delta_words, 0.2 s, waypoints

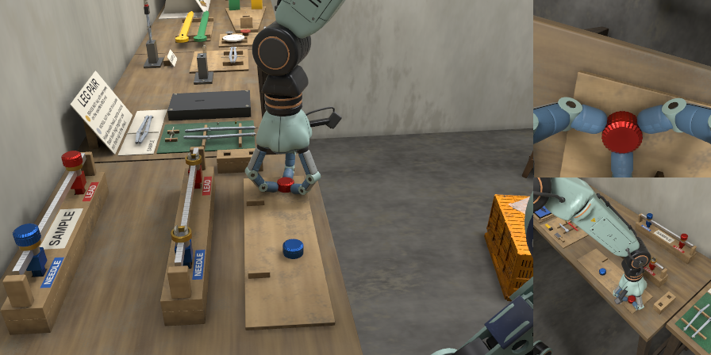R 18 471 770, 1 100 0, -20 0 -98, 27, tips 0 -22 133, 19 11 133, -19 11 133. Camera 477, -2 50 86, 100 3 0

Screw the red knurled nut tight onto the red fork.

R right 0 close 17t500502500i497498500m503498500
